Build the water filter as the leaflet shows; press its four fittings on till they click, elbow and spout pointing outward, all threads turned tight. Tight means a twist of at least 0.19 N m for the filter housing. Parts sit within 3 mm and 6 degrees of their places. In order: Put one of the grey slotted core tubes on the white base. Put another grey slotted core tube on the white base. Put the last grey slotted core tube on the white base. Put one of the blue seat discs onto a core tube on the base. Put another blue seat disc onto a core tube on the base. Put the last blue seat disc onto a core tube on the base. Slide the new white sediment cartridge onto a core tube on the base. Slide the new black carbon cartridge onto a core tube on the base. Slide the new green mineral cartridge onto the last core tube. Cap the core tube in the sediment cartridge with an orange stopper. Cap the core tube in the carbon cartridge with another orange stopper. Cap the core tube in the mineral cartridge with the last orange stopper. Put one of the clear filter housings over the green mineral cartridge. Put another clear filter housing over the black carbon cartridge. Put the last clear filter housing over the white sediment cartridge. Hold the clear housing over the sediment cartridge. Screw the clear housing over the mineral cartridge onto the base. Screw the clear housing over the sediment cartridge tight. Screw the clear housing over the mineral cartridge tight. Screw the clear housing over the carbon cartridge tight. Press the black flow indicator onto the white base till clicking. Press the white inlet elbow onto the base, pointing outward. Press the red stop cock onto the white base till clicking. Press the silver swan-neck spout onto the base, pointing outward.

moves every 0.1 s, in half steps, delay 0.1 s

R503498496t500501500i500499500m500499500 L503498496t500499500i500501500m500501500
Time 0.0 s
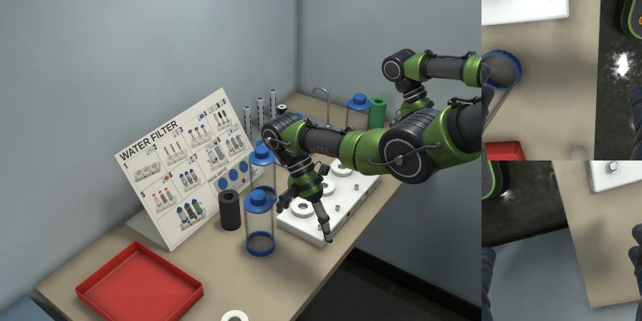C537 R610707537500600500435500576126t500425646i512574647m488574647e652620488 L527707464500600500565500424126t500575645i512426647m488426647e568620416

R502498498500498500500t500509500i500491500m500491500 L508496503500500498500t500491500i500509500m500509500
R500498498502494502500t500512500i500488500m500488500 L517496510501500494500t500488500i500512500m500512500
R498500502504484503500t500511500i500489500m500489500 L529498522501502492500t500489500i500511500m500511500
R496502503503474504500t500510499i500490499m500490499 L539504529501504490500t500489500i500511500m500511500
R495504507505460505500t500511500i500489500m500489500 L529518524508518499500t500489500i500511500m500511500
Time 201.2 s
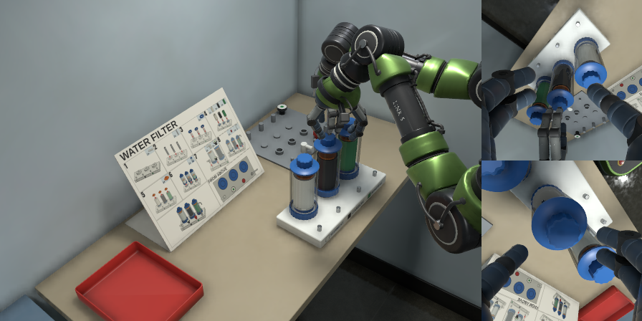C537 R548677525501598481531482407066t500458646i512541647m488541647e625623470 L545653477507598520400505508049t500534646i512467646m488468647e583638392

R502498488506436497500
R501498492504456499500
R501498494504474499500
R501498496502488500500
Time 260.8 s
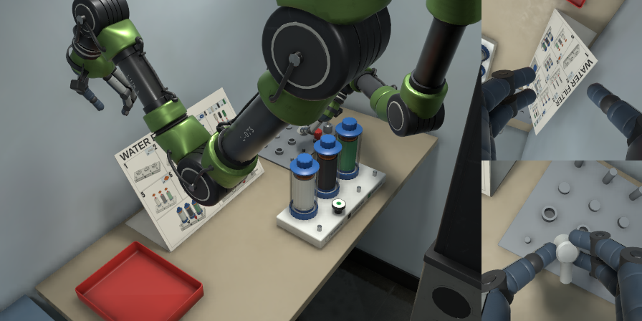C537 R538712575443576530511471595010t500488644i512515646m488516646e593652492 L424628479511598518404506528049t500534646i512467646m488468647e480636427

R480444437564384486500
R483446431565384478500
R486442424566386470500
R491440416567388466500
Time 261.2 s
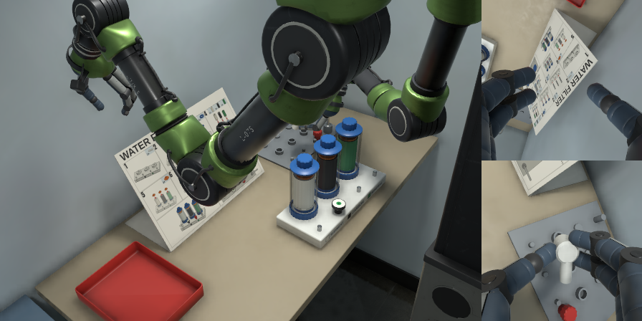C537 R534702566432572515455443569010t500488644i512515646m488516646e592653488 L424628479511598518404506528049t500534646i512467646m488468647e480636427

R498434407565388462500
R506428396560386459500
R513422383554384457500
R519420371548382454500
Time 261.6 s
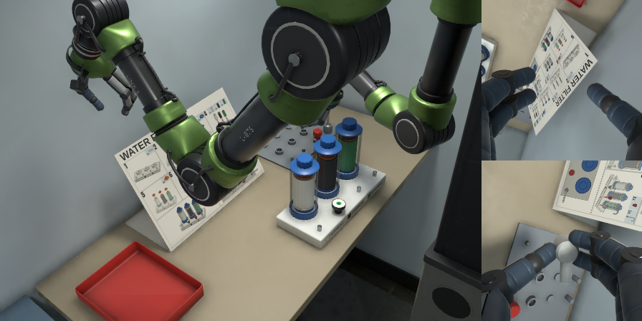C537 R533693552442581503419442507010t500488644i512515646m488516646e595654478 L424628479511598518404506528049t500534646i512467646m488468647e480636427

R525424358542380455500
R530428349536378456500
R531442339530376459500
R530456331523374461500
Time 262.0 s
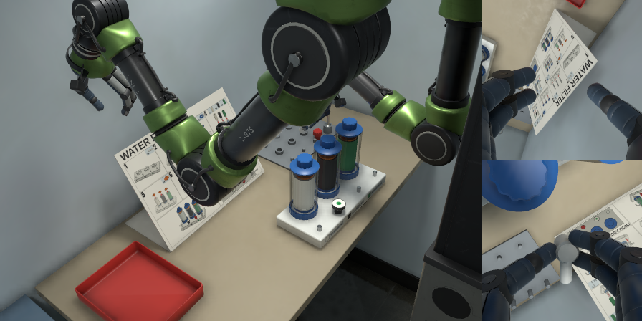C537 R537681531465593495425468443010t500488644i512515646m488516646e603654469 L424628479511598518404506528049t500534646i512467646m488468647e480636427

R525482328521374460500
R519506327521376462500
R508540330521378462500
R499570337519380462500
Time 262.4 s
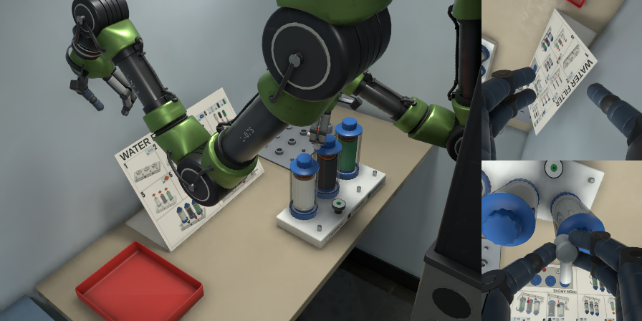C537 R541677505491599493474491404010t500488644i512515646m488516646e618652467 L424628479511598518404506528049t500534646i512467646m488468647e480636427

R491604356517382462500
R484632379515386464500
R482650419510396469500t500525487i500477489m500475488
R481656457505408476500
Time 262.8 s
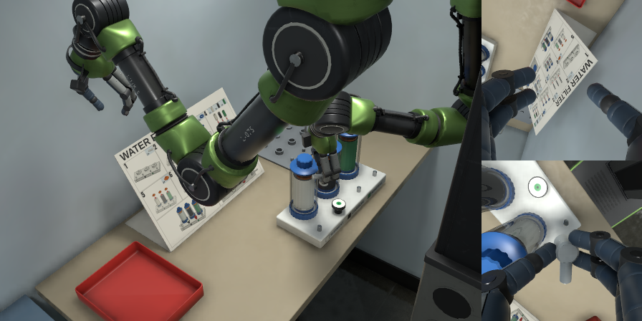C537 R540690482513599506536501407010t500488644i512515646m488516646e623651479 L424628479511598518404506528049t500534646i512467646m488468647e480636427

R486642496500426486500
R491622521495444493500
R496590530494462499500
R498562528494476503500
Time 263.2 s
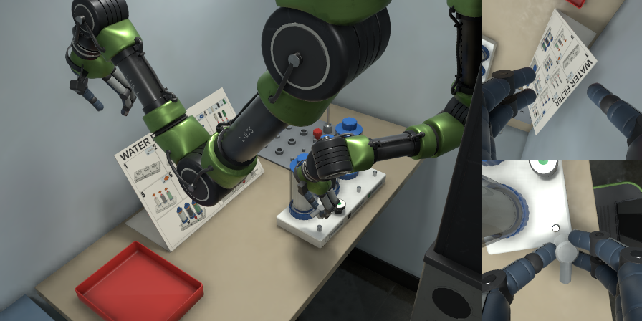C537 R538711479519597517572497431010t500488644i512515646m488516646e622650481 L424628479511598518404506528049t500534646i512467646m488468647e480636427

R500536518
hold
hold
hold
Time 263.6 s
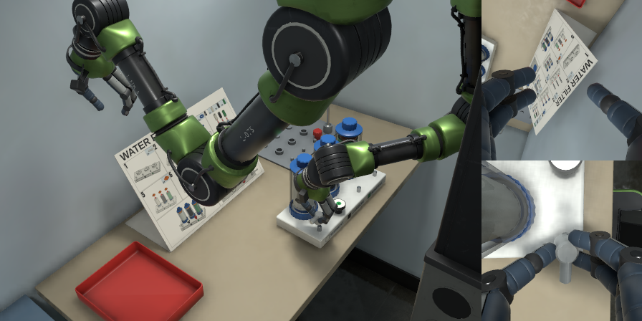C537 R537719483517597516579496439010t500488644i512515646m488516646e625650479 L424628479511598518404506528049t500534646i512467646m488468647e480636427

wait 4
R502500498
hold
hold
R504508499497500496500
R506516499495500491500
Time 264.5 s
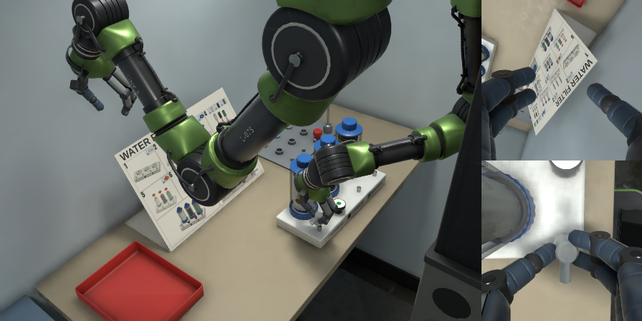C537 R537720483516597516579497439010t500488644i512515646m488516646e626650479 L424628479511598518404506528049t500534646i512467646m488468647e480636427

R506524499
R504526499
R502526498
R502522498
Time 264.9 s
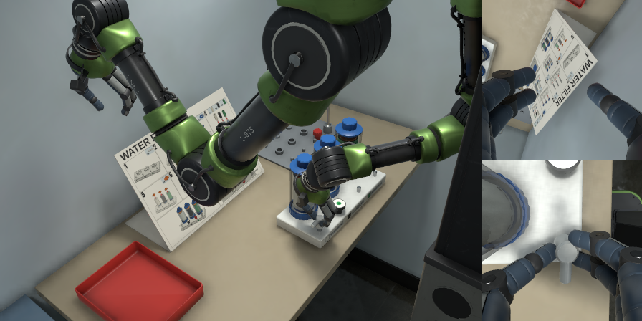C537 R538723483520597514579492439010t500488644i512515646m488516646e624650478 L424628479511598518404506528049t500534646i512467646m488468647e480636427

R502516498
hold
hold
hold
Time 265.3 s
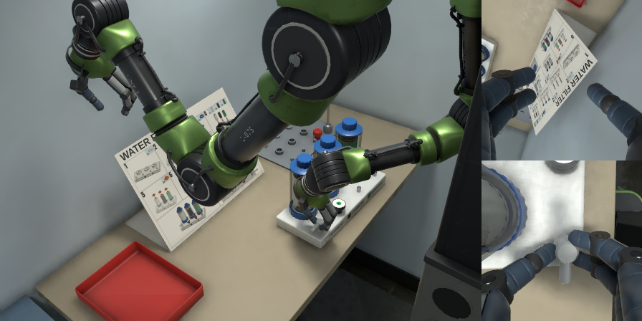C537 R538726483520597514579492439010t500488644i512515646m488516646e624650478 L424628479511598518404506528049t500534646i512467646m488468647e480636427

hold
R500500498498498500500
R500500500498496498500
R500506500
R500512500498498500500
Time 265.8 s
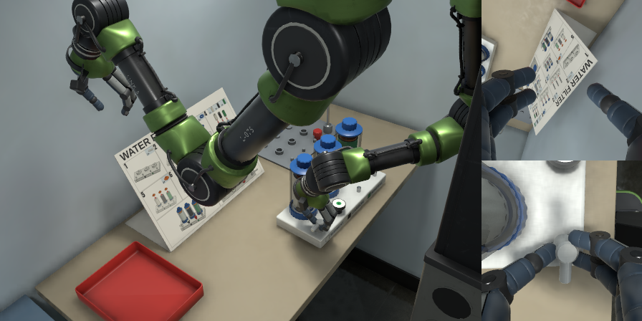C537 R538726483521597513580491440010t500488644i512515646m488516646e624650478 L424628479511598518404506528049t500534646i512467646m488468647e480636427

R502516498
R502522498
R502524498
R502524498t500528484i500479491m500478491
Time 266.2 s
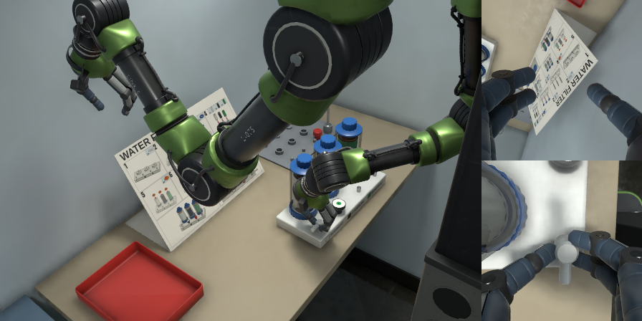C537 R538727483520597513580491441010t500488644i512515645m488515645e623650478 L424628479511598518404506528049t500534646i512467646m488468647e480636427

R502524498
hold
hold
hold
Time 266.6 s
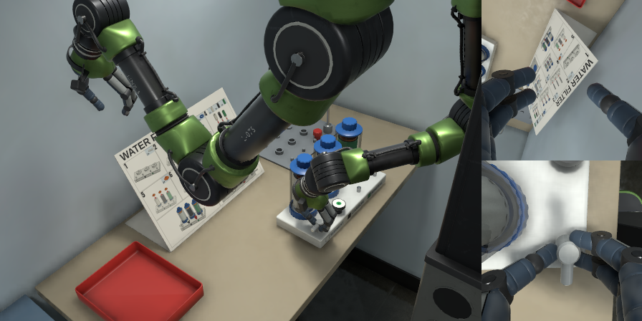C537 R538727483521597513580491441010t500489643i512516645m488517645e623650477 L424628479511598518404506528049t500534646i512467646m488468647e480636427

R504514497500500500500
R504506497
R504500497
R504496497
R503494496
R503492496
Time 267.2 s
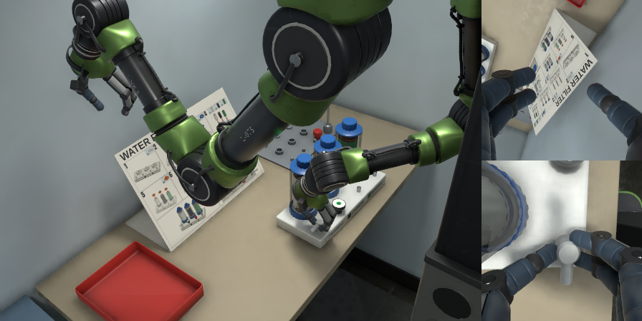C537 R538727483521597512580490441010t500489643i512516646m488517646e623651477 L424628479511598518404506528049t500534646i512467646m488468647e480636427

hold
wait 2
Rt500521489i500483493m500483493
R503492496t500508497i500494498m500494498
R503490496t500499500i500501500m500501500
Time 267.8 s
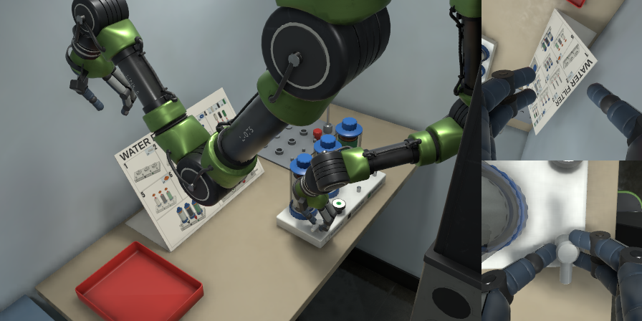C537 R538726483521597512580491441010t500488644i512515646m488516646e624650478 L424628479511598518404506528049t500534646i512467646m488468647e480636427

R502488498t500498500i500502500m500502500
R500476498t500498500i500503500m500503500
R501464496t500497499i500504499m500504499
R504442484504506501500t500486500i500512500m500512500
